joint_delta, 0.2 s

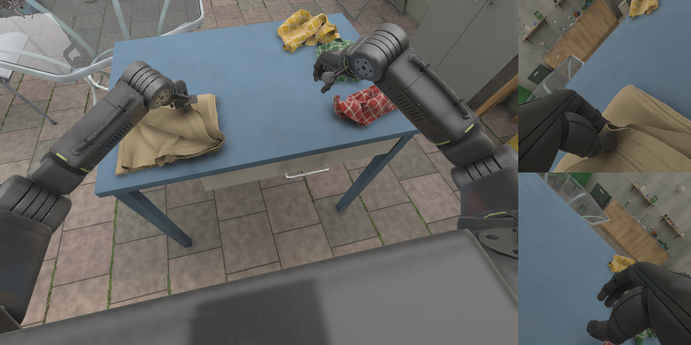R joints 37 52 -29 112 40 -72 32, 570 -275 932, 17 1 -98, 98 8 17, 26, tips 12 20 104, 18 59 105, 3 59 105, -11 59 102, -23 61 91. L joints 56 27 -58 88 32 -68 41, 632 91 862, 8 -1 -100, -98 18 -8, 0, tips 13 -33 105, 18 -44 106, 3 -40 106, -11 -38 103, -23 -40 92. Torso joints 677. Base. Head -12 60. Camera 119 -15 1330, 49 -10 -87, -21 -98 0

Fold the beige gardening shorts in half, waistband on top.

R500500500501500500500499t500500500i500500500m499500500r500500500l500500500 L495525506538508511486500t507457470i497525486m502515491r500499500 B500500500 E499499
